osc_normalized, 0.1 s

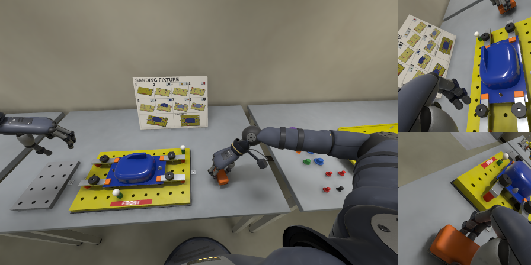R 382 -181 42, -2 1 -100, -7 100 2, 36, tips 16 23 124, 24 74 125, 6 74 125, -10 43 56, -22 42 51. L 512 373 233, -1 0 -100, -33 94 0, 45, tips 15 -17 124, 24 -77 126, 6 -76 125, -10 -40 66, -21 -39 59. Base. Head -14 46. Camera 128 -19 599, 67 -16 -72, -24 -97 0

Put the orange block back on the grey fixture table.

[0.001, -0.001, -0.014, -0.002, -0.007, 0.005, 0.57, 0.000, 0.000, 0.000, 0.000, 0.000, 0.000, 0.000, 0.000, 0.000, 0.000, 0.000, 0.000, 0.000, 0.000, 0.000, 0.000, 0.000, 0.000, 0.000, 0.000, 0.000, 0.07, 0.000, 0.000, 0.000, 0.000, 0.000, 0.000, 0.000, 0.000, 0.000, 0.000, 0.000, 0.000, 0.000, 0.000, 0.000, 0.000, 0.000, 0.000, 0.000, 0.000]
